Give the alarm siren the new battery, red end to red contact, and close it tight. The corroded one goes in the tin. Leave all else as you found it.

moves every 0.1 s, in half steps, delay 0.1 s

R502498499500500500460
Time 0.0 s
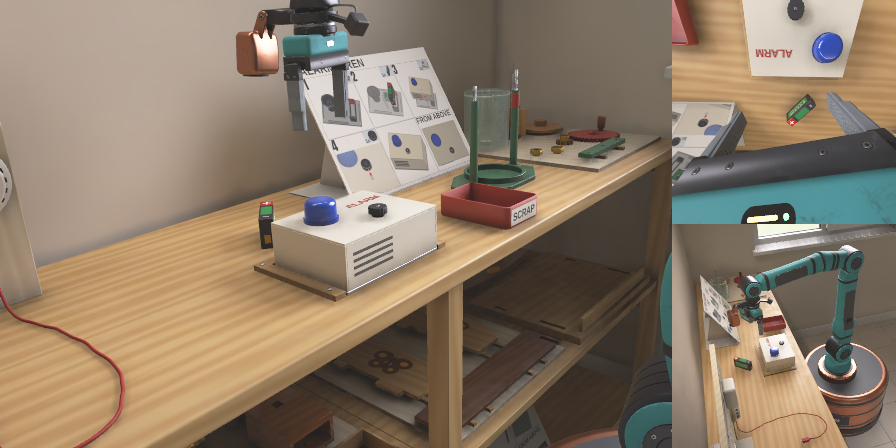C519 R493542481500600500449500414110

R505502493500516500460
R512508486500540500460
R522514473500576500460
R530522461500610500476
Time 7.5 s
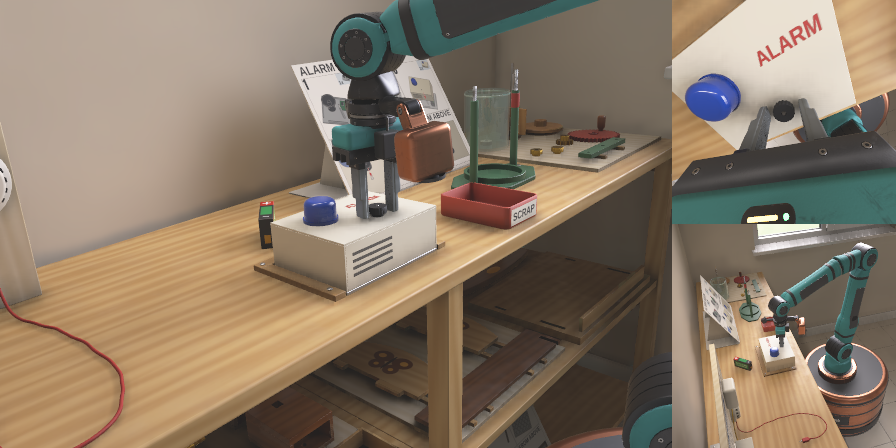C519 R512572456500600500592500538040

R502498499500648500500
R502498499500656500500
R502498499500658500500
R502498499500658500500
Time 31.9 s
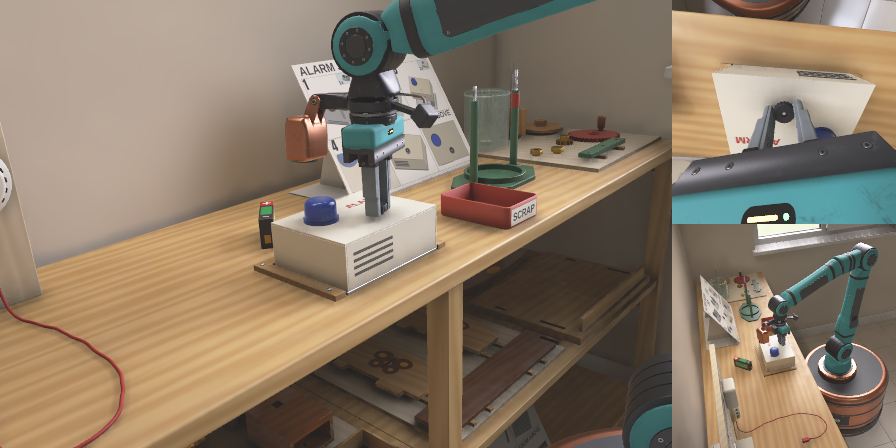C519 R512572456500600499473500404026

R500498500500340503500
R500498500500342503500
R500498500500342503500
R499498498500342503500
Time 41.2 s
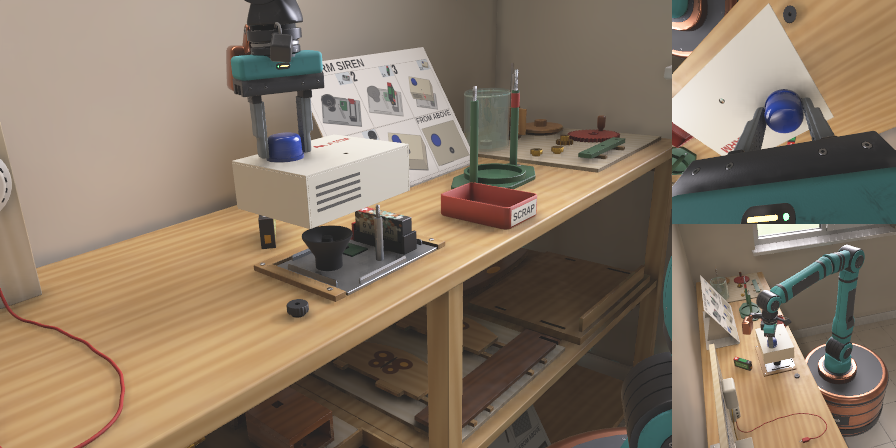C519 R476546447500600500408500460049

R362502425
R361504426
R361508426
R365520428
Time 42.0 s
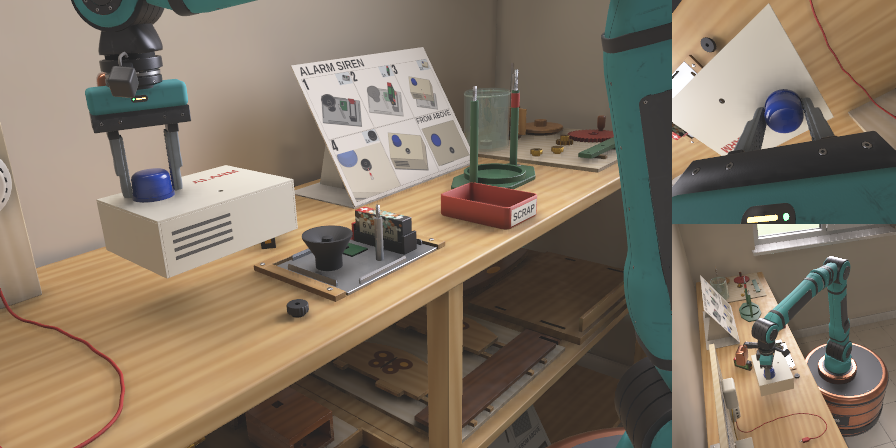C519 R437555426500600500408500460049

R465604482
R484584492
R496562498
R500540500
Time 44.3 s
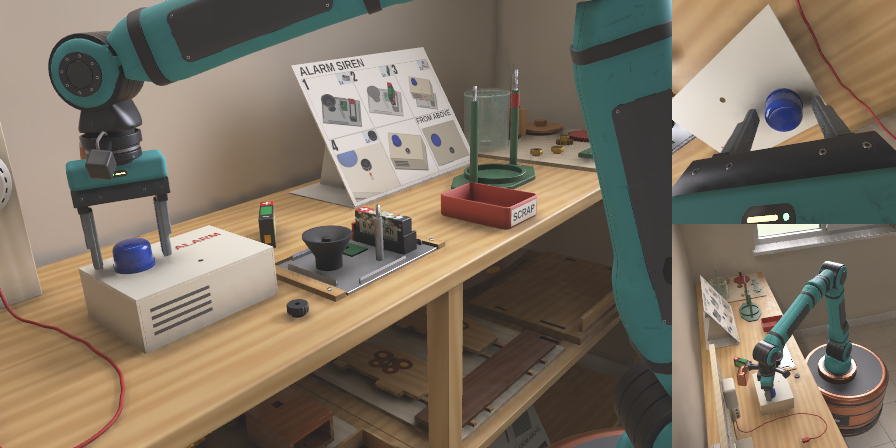C519 R432571424500600500408500460072

R545396525500494500474
R580418544500490500500
R612452562500486500500
R632484574500484500500
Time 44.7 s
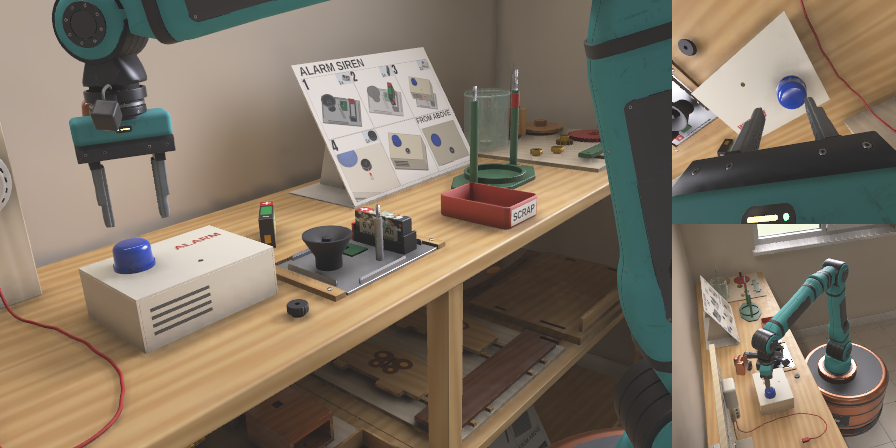C519 R439557428500600500409500458046

R643502579500482500500
R647510583500480500500
R648514582500480500500
R649514584500480500500
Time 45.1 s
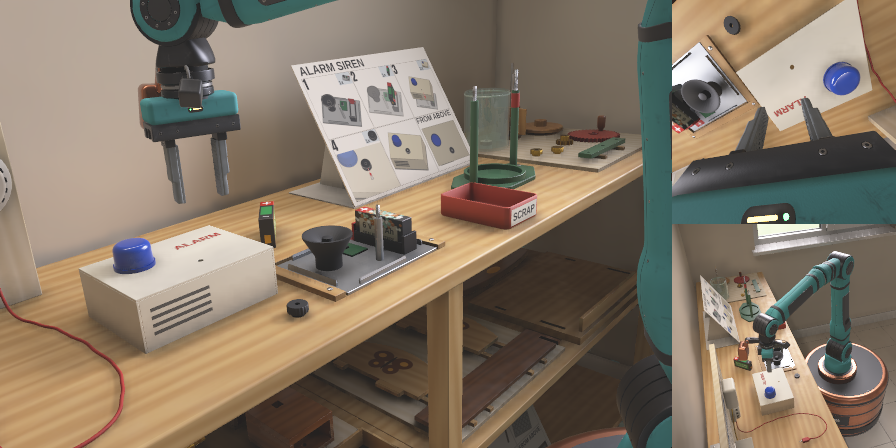C519 R459557439499600500414499449046

R648514582502480499500
R648514582502480499500
R648514582502480499500
R649514584502482499500
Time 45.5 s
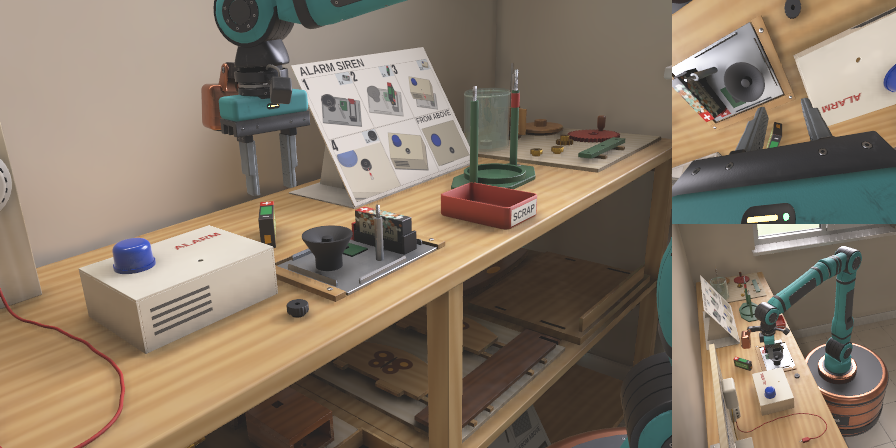C519 R481560452499600499420499441046

R648514582502482499500
R648514582502482499500
R634514573502482499500
R611512560502484499500
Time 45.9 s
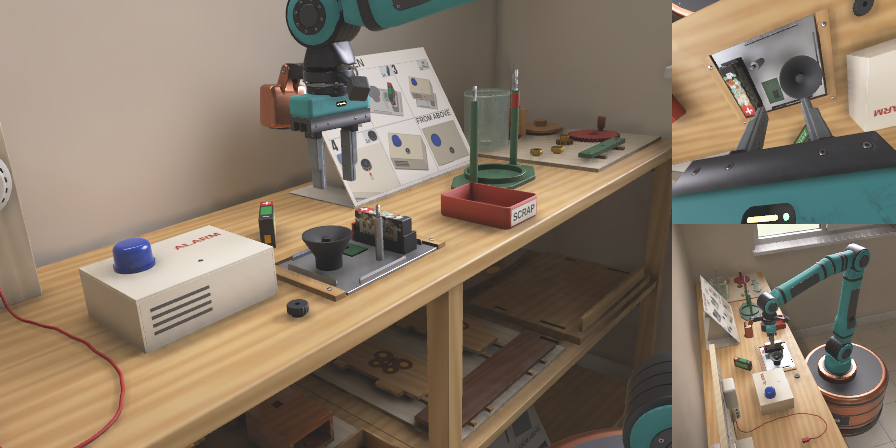C519 R502562464499600499425499433046

R579508542
R548504526
hold
hold
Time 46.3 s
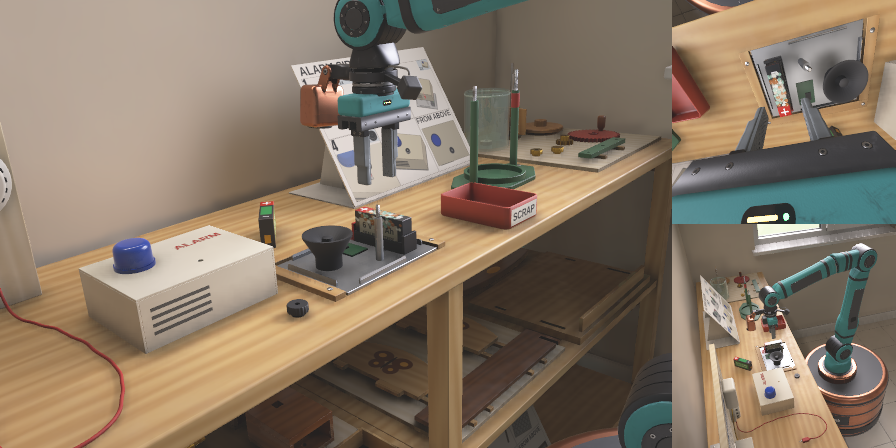C519 R514564471499600499429499429046

hold
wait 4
R500498497
hold
hold
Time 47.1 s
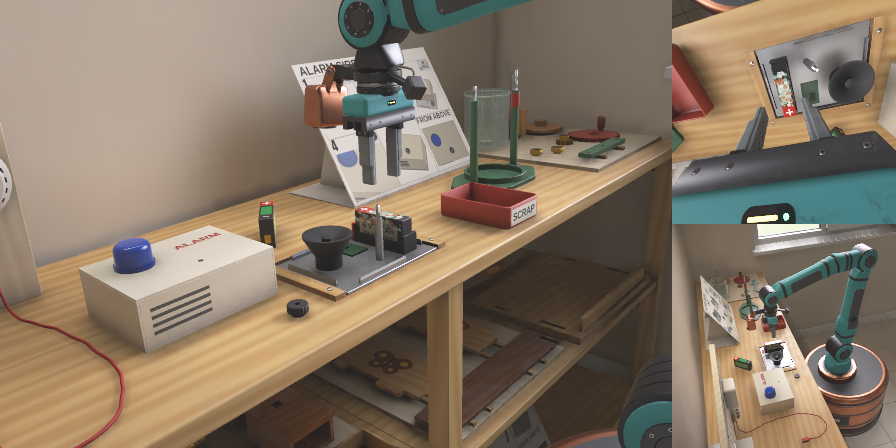C519 R515564471500600500429500429046

R500512497
R500530497
R499558498
R499576498
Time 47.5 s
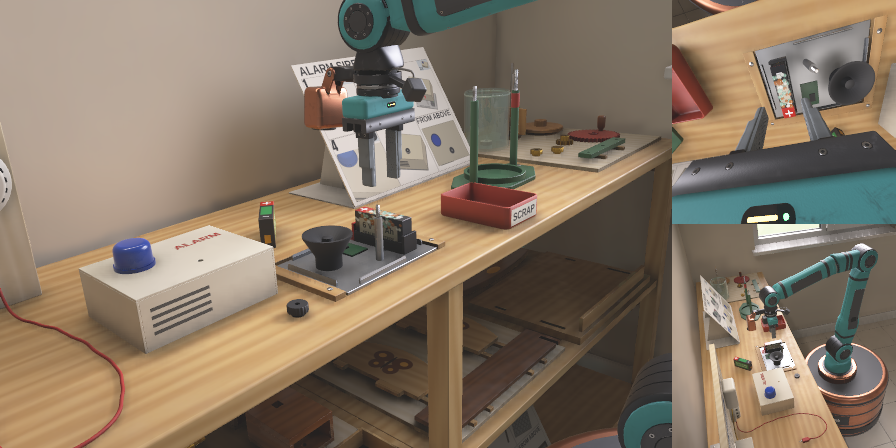C519 R515566471500600500429500429046

R500582497
R500574497
R502560499
R502544499
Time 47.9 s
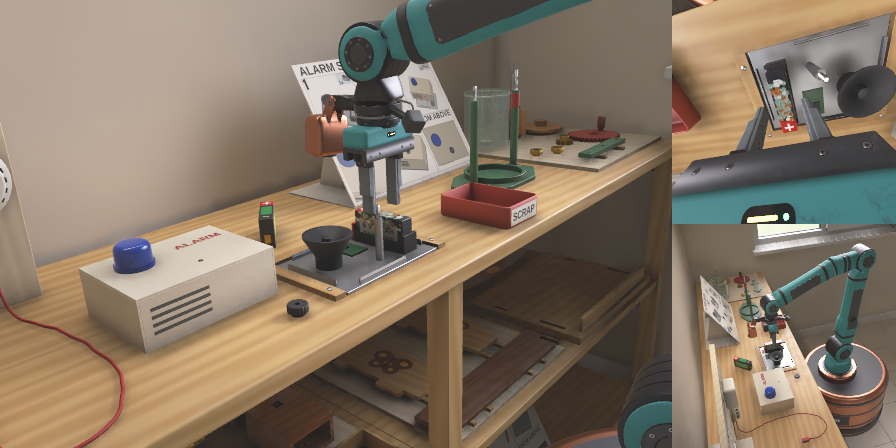C519 R515578471500600500429500429046

R502528499
hold
hold
hold
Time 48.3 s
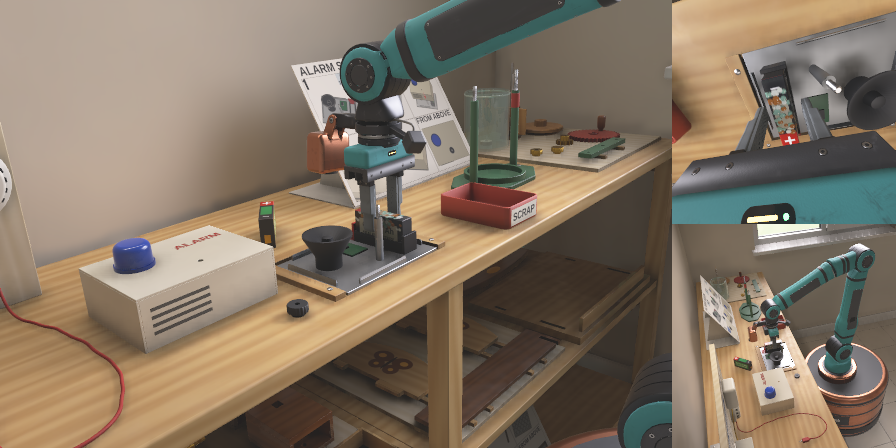C519 R515583471500600500429500429046

R502498499501500502460
R502498499501500502460
R502498499500500500469
hold
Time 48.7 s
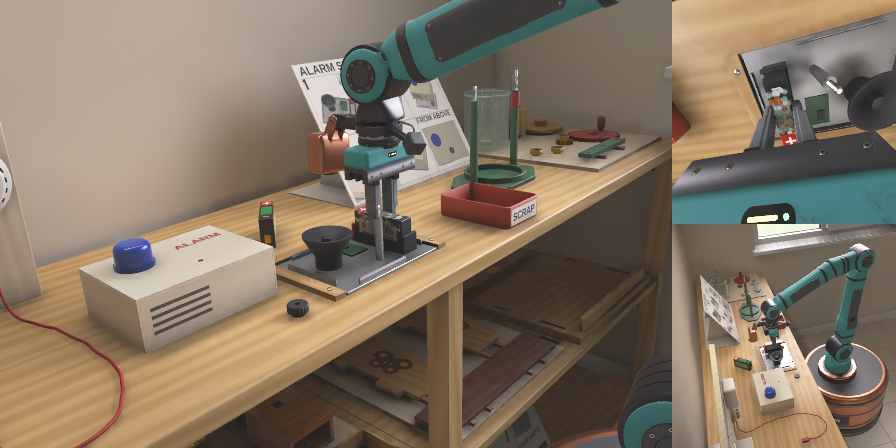C519 R515583471499600500429500429023

R502494499
R502474499
R503448500
R513414507
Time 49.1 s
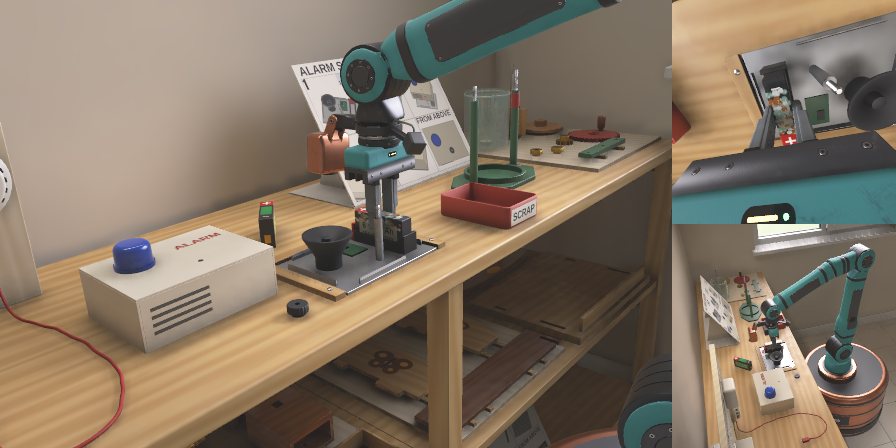C519 R515582471500600500429500429023

R528390516
R560402537
R590428556
R618462573
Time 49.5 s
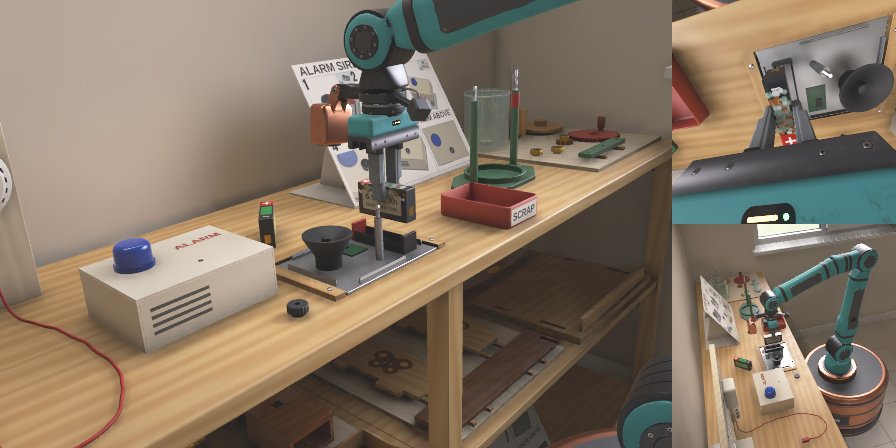C519 R519568474500600500429500429023

R633484582500502500500
R641498585
R643504589
R643506589502502499500
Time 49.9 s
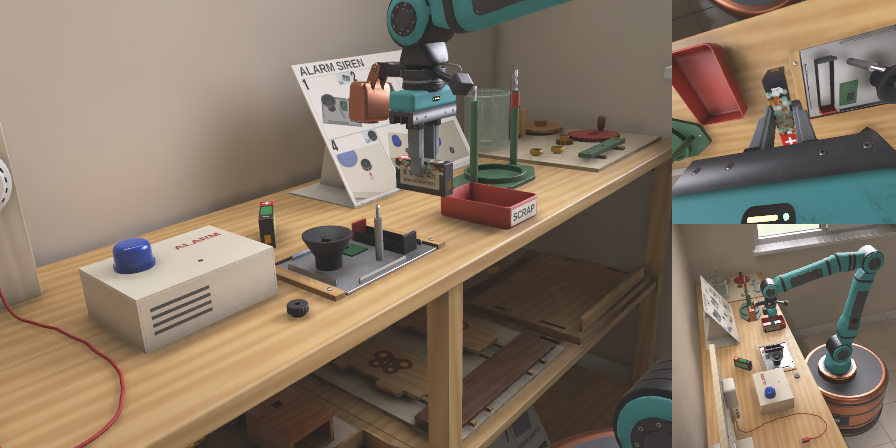C519 R538565485499600499429499430023

R639506587
R621504573
R596504557
R564502536
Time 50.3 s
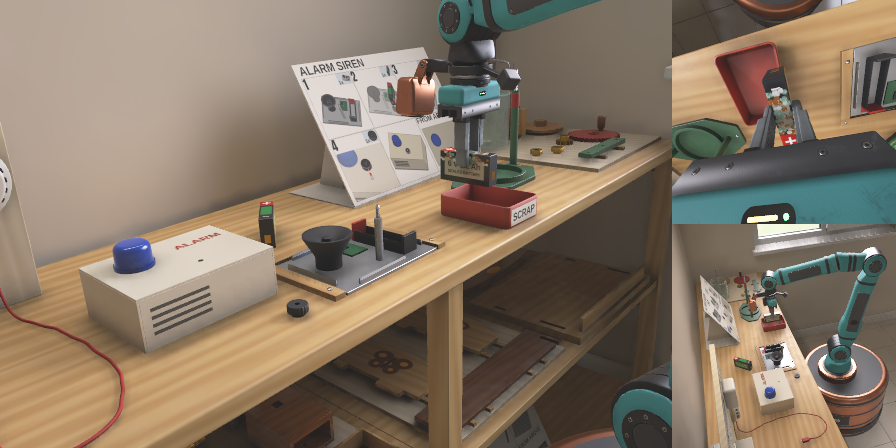C519 R557566498499600499428498430023

hold
hold
hold
hold
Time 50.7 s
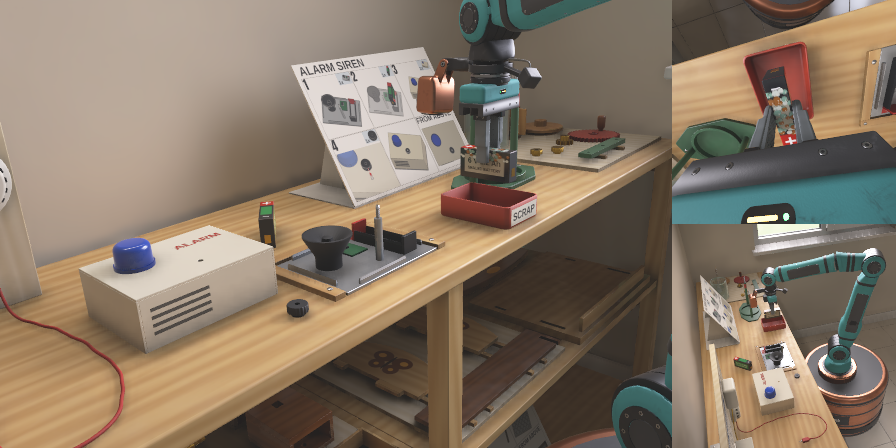C519 R563567501499600500428499430023

hold
R502520499502502499500
R502542499
R500570497
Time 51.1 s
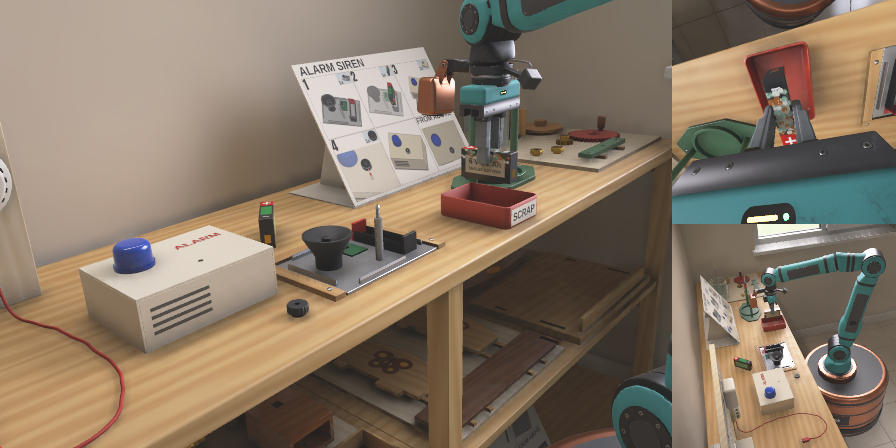C519 R563569501500600500428500431023

R500580497500502500500
R500576497
R502560499
R503536498
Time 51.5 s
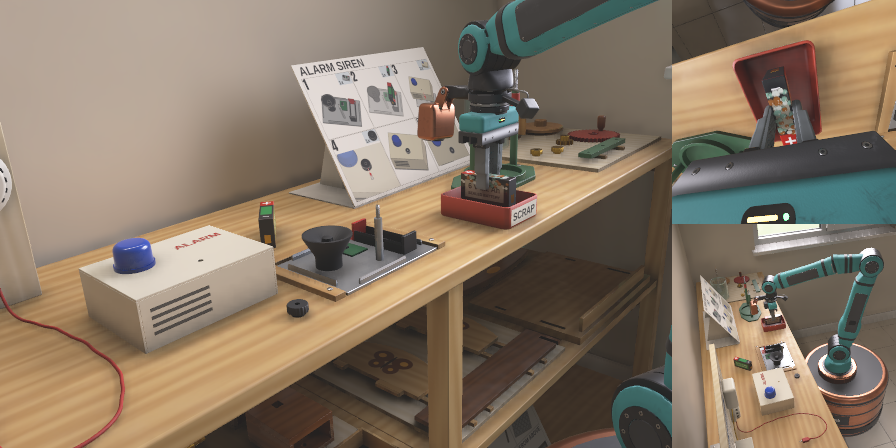C519 R563581501500600500427500431023

hold
hold
hold
hold
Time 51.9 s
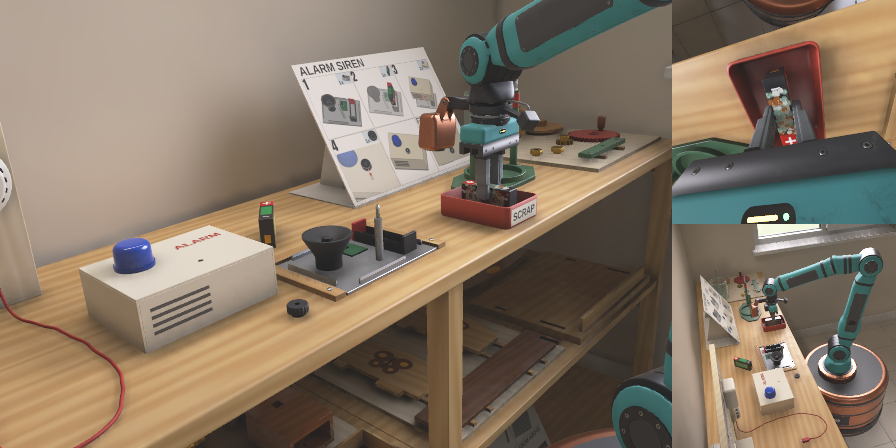C519 R563583501500600500427500431023

R502502499500500500514
hold
hold
hold
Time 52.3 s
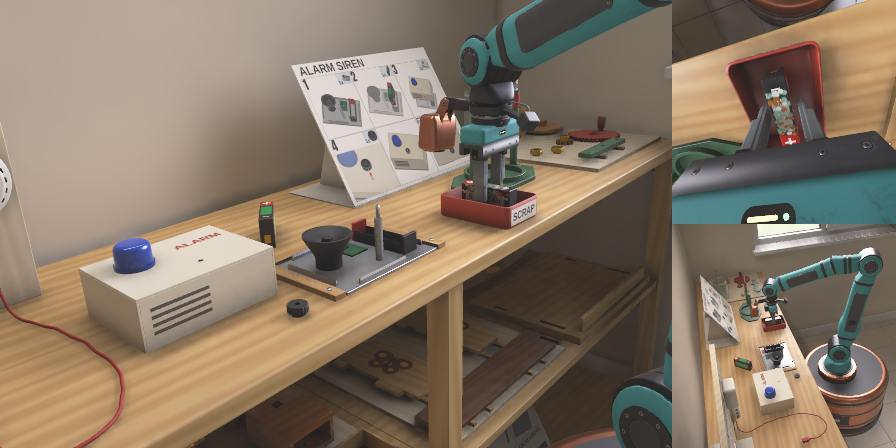C519 R563583501500600500427500431037

R499494498
R499478498
R499454498
R490424497500502500500
R476402496500506500514
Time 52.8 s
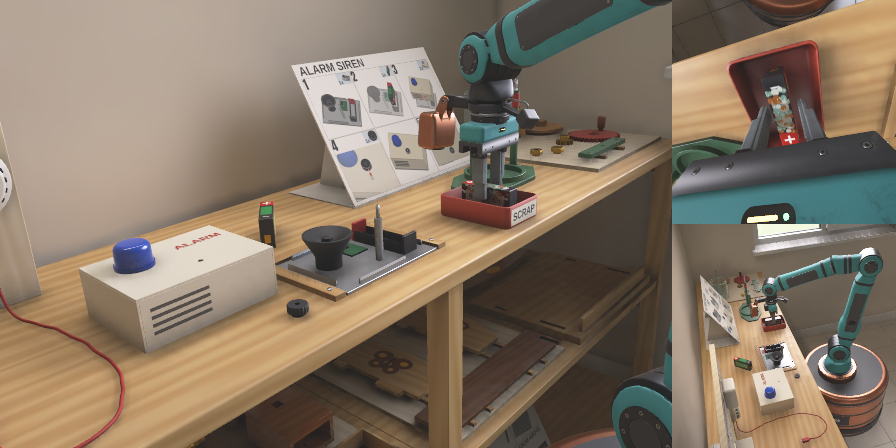C519 R563580501500600500427500431037

R443406492500512500500
R410426486500518500500
R380456483500524500500
R363478481500528500500
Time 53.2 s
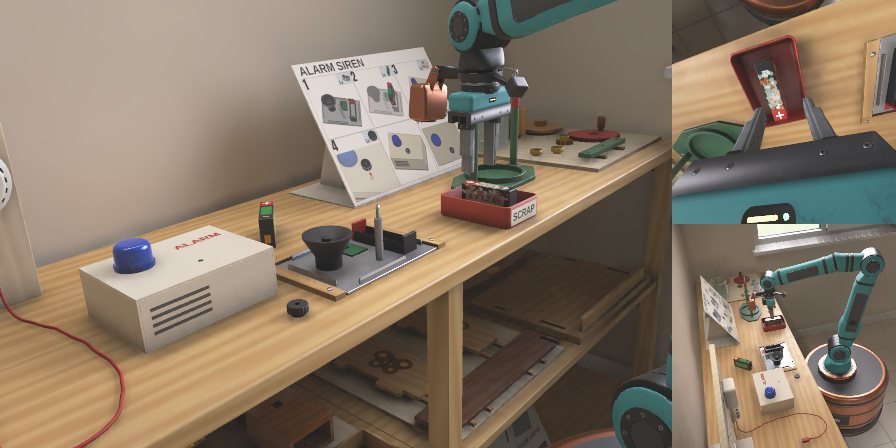C519 R557568501500600500424500435051

R352492479500530500500
R349500479498530501500
R346500479500530503500
R346502479500530503500
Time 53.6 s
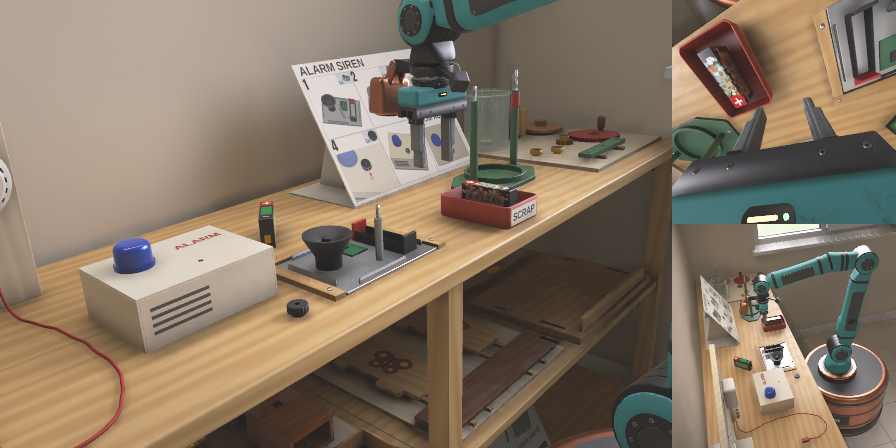C519 R533566498501600500415501448051

R346502479500532503500
R347502477498532501500
R346502479498532501500
R346502479498530501500
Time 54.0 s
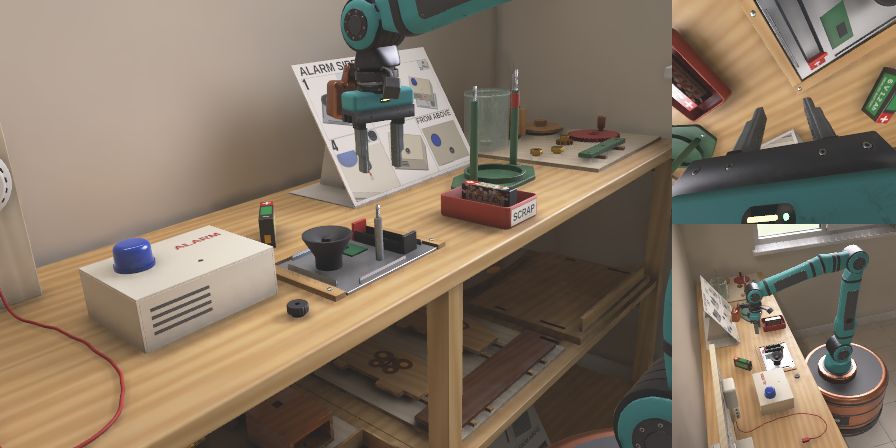C519 R511566495500600500407501462051

R346502479501530502500
R347502477501530502500
R349502479501530502500
R354502480500530503500
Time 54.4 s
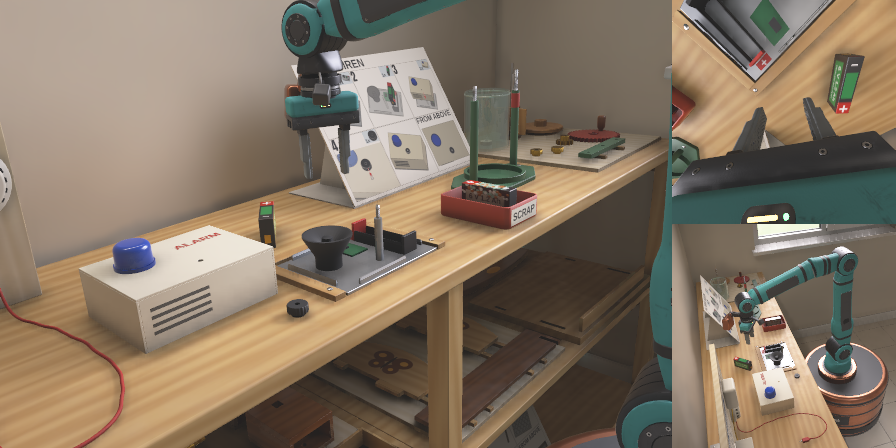C519 R488566492501600501403501477051

R377502482498526501500
R405500486498520501500
R441498490
R471498495
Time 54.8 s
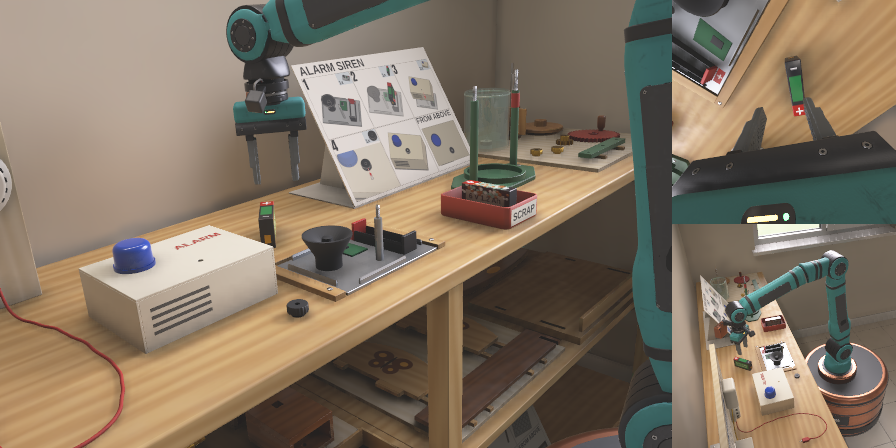C519 R470567490501600500401501490051

hold
hold
hold
hold
R502522499
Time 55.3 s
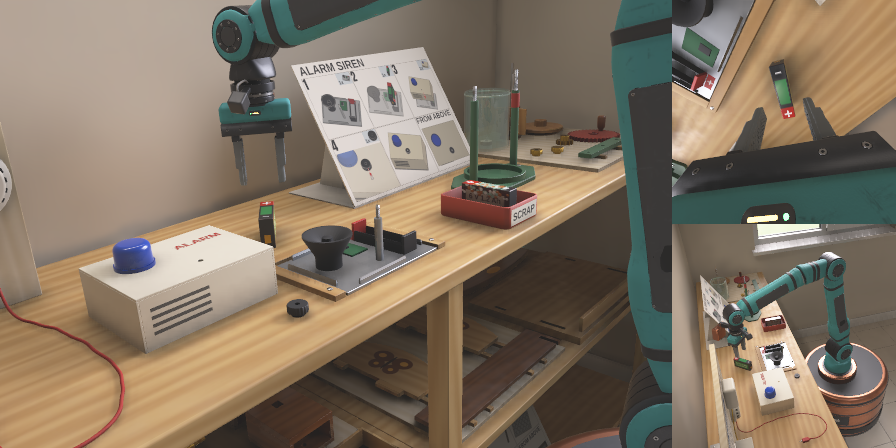C519 R467567489500600500400500491051

R502546496
R502572496500502500500
R502584496
R503578498
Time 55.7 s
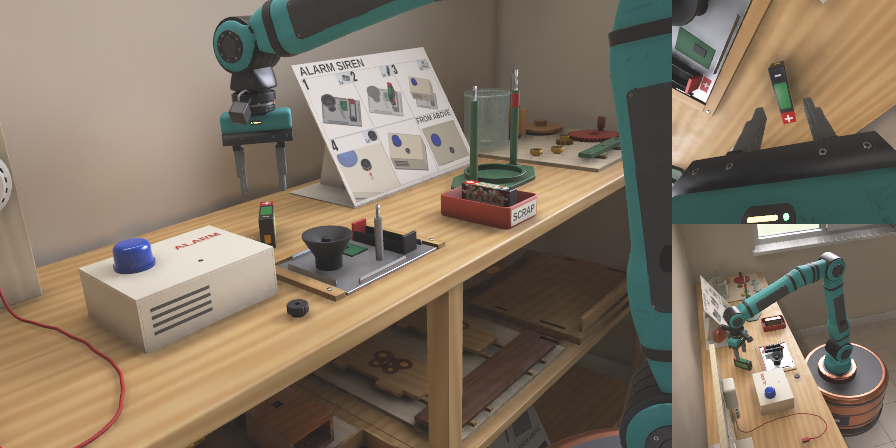C519 R467574489500600500400500492051

R502562499
R502540499
hold
hold
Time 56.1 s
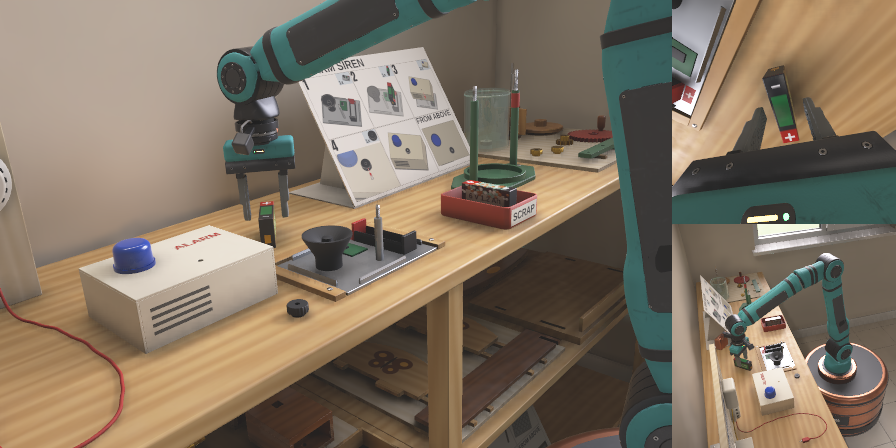C519 R467583489500600500400500492051

hold
hold
hold
R502498499500500500460
R502498499500500500460
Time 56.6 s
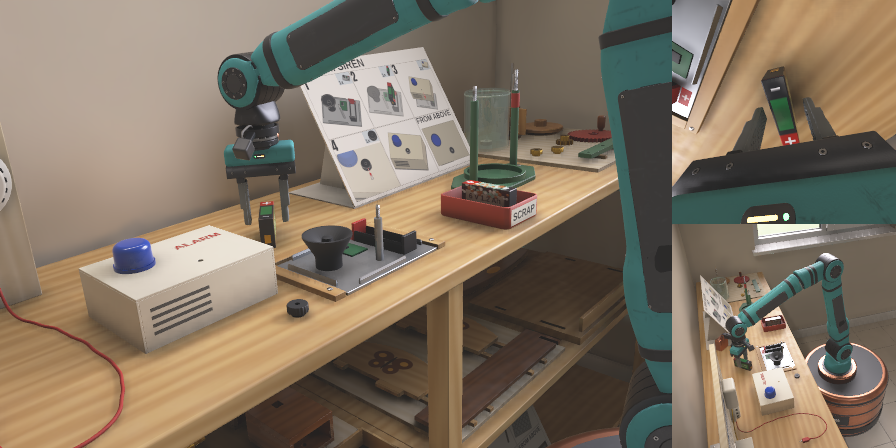C519 R467584489500600500400500492051

R502498499500500500460
R502498499500500500476
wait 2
R502486499
R502464499
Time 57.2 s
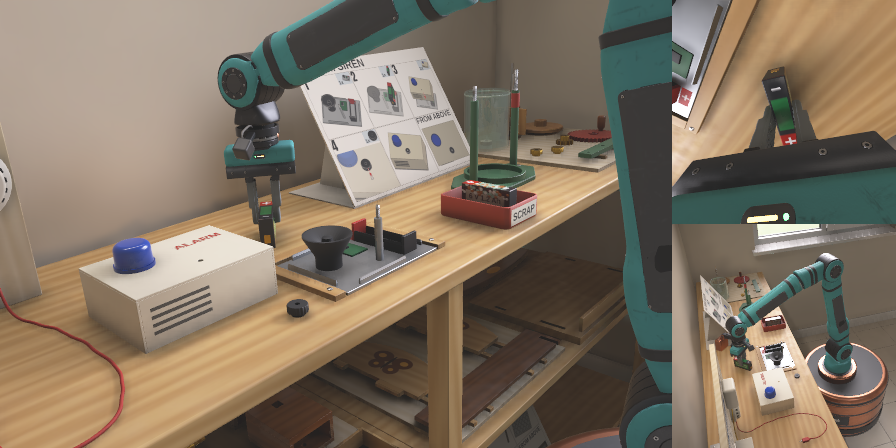C519 R467584489500600500400500492023

R515434493501494502500
R539404485501484502500
R573396473501470502500
R606408460500456500500
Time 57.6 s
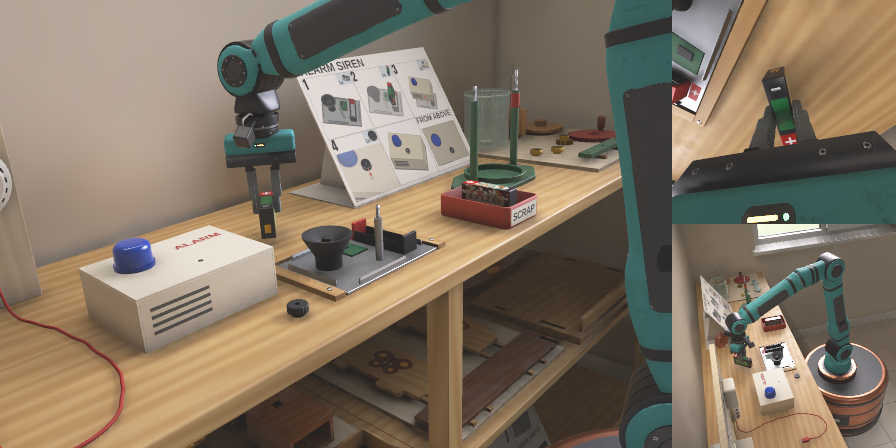C519 R469576488500600500401500488023

R631430450500446500500
R645450445499440498500
R651458443500436500500
R652462441500436500500
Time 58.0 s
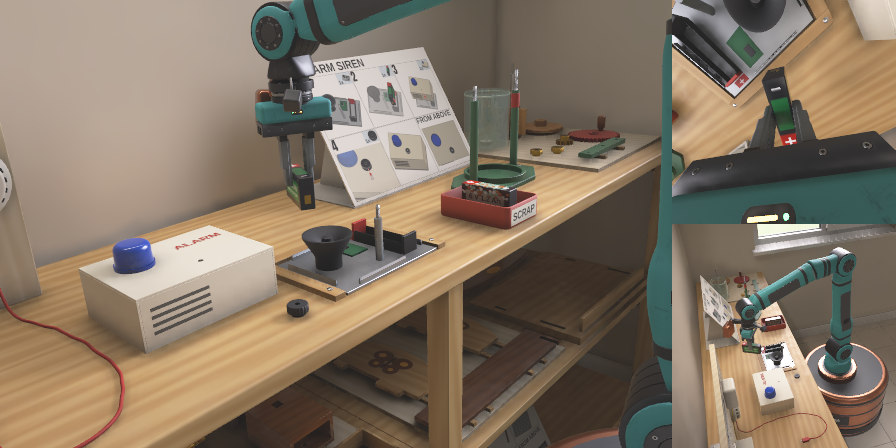C519 R488565481500600500407500462023

R645480445500438500500
R629508450500446500500
R600538462499458498500
R564556475
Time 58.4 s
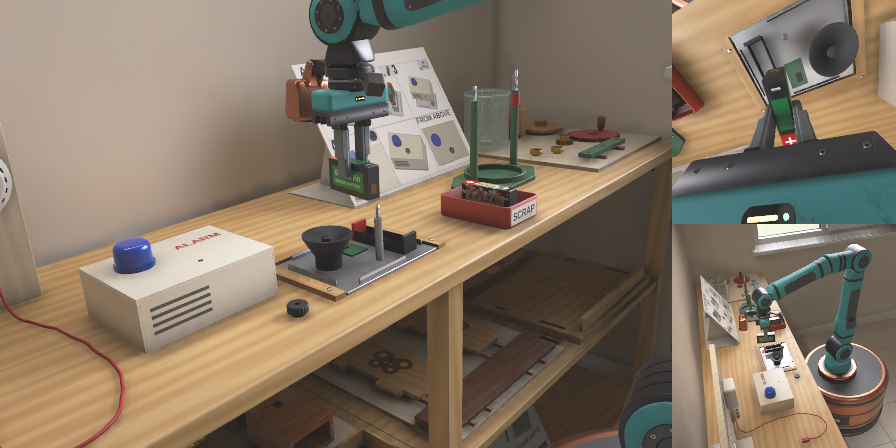C519 R509563473499600500423499436023

R534554486499486498500
R515536493
hold
hold
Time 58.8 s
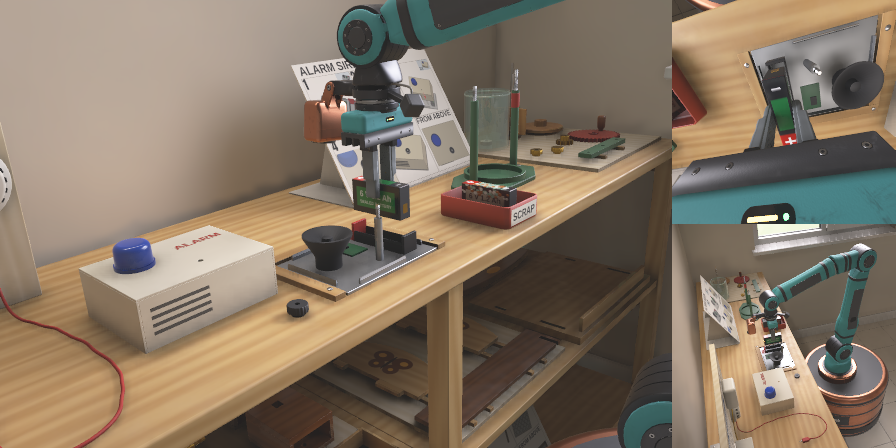C519 R514571471500600499429500429023

hold
hold
R502512499503500500500
R502526499
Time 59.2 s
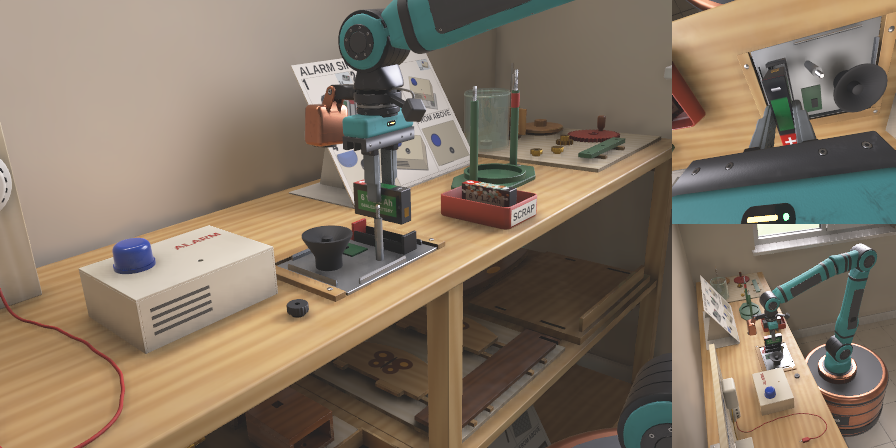C519 R515571471500600500429500429023

R502532499
R502530499
R502528499
R502532499
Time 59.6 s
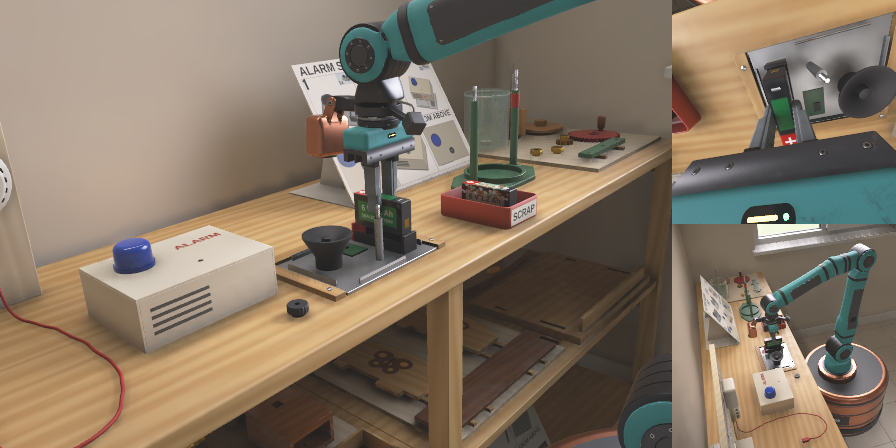C519 R515577471500600501429500429023

R502536499
R503538500
R503526500
R502514499
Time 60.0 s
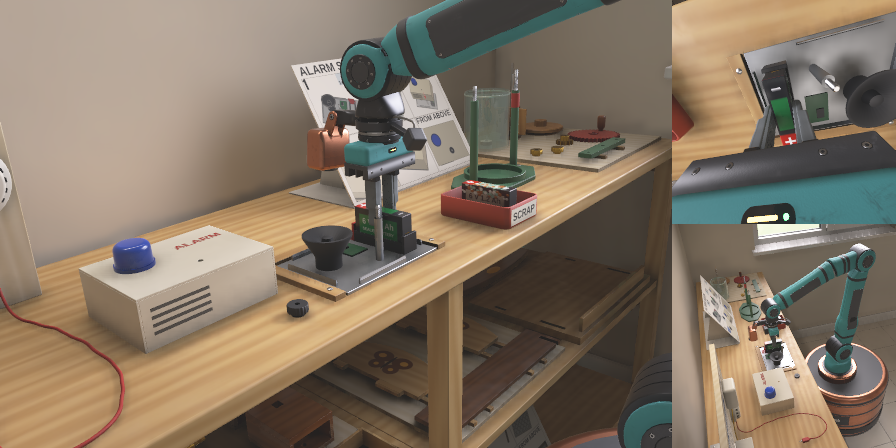C519 R515582471500600501429500429023

R502504499
hold
hold
R502502499502500499517
hold
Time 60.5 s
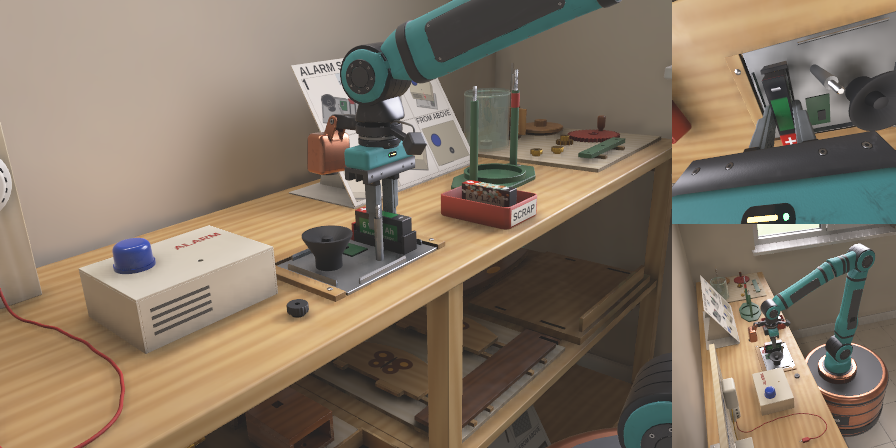C519 R515583471500600500429500429023

hold
hold
R502486499
R502464499
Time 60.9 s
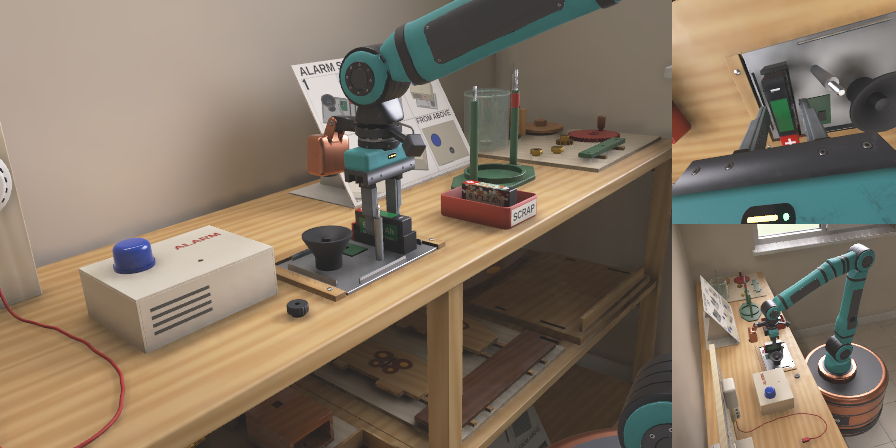C519 R515583471501600501429501429040

R493432495
R480402488501502502500
R455394472501506502534
R420410453498510501500
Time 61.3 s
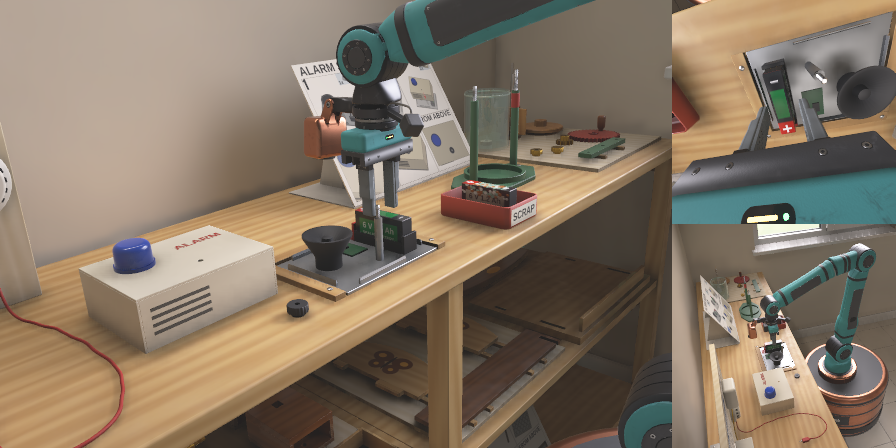C519 R512572469500600501429501430053

R392438437498514501500
R371462426498518501500
R362476418500518500500
R358482416500520500500
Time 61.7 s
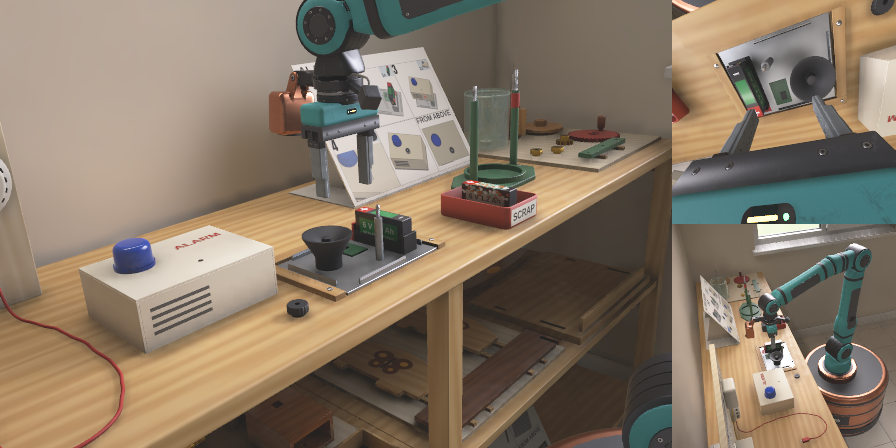C519 R496564460500600501424501436074

R357484414498520501500
R355486416498520501500
R355486416498520501500
R355486416498520501500
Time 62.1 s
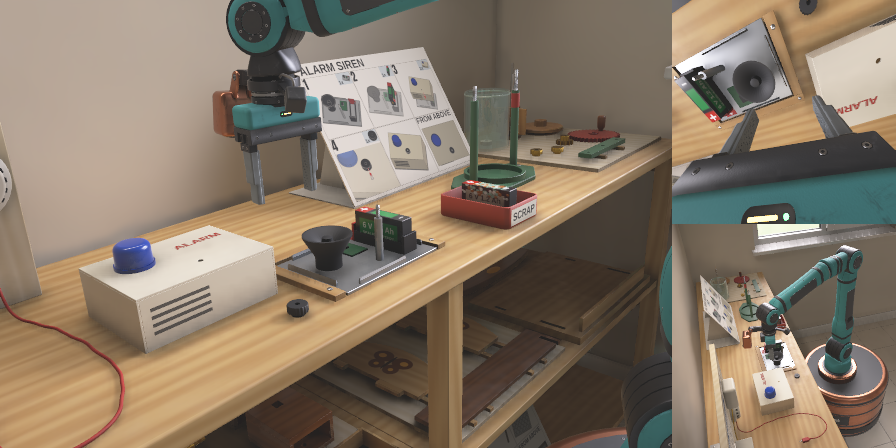C519 R474562448501600501417501444074

R355486416498520501500
R355486416498518501500
R355486416498518501500
R358486416500518503500
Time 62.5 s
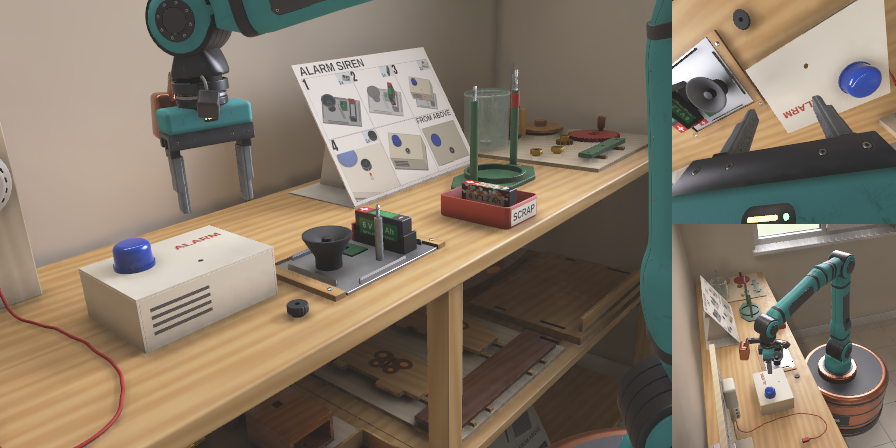C519 R453560436501600501412501452074

R372488425500518503500
R395490437498516501500
R427492456
R457494475498506501500
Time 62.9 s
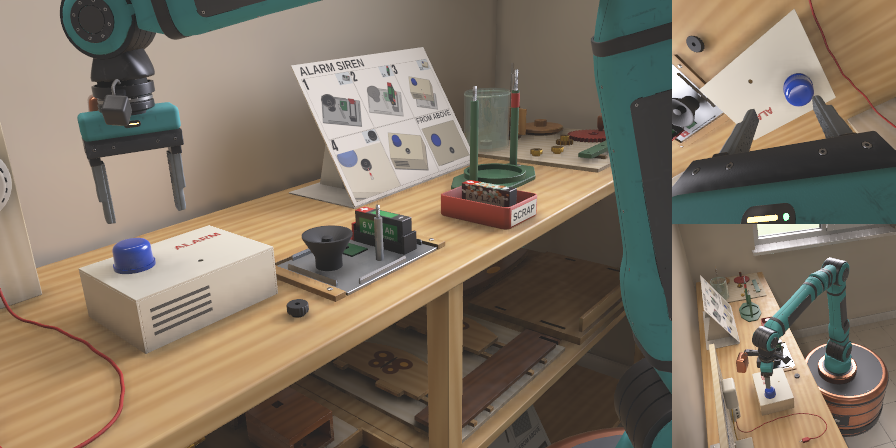C519 R435558425500600501409501460074

hold
hold
hold
hold
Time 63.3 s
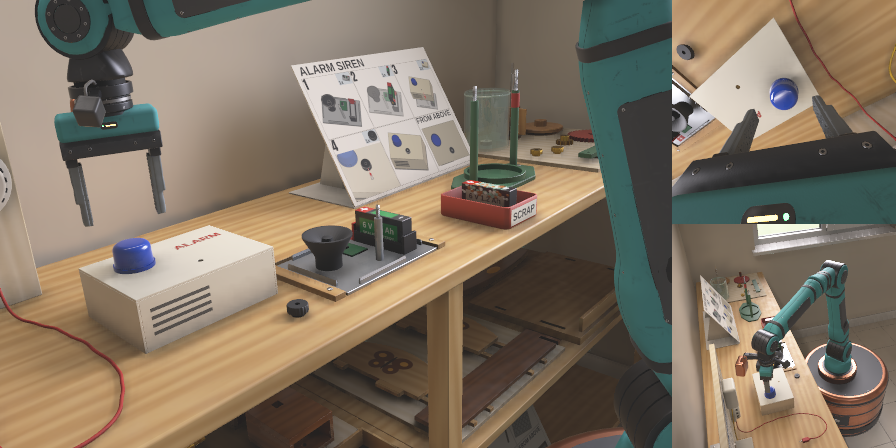C519 R432558424500600501408500460074

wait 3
R502496503
hold
hold
R504518502
R504540502
R506562501
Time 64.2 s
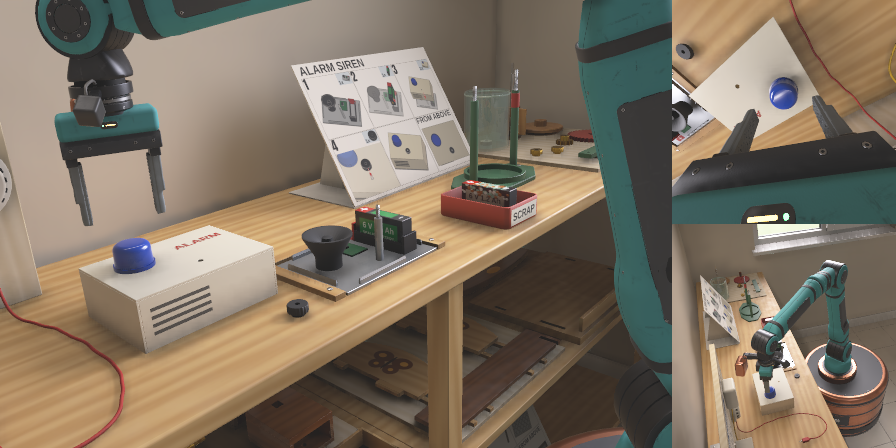C519 R432559424500600501408500460074

R504572502
R504568502
R504554502
R503534500
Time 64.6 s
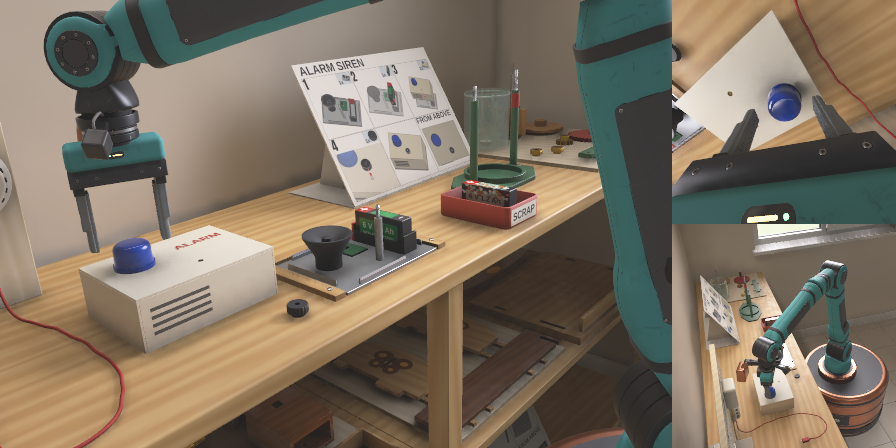C519 R433569424500600501408500460074

R503516500
hold
hold
hold
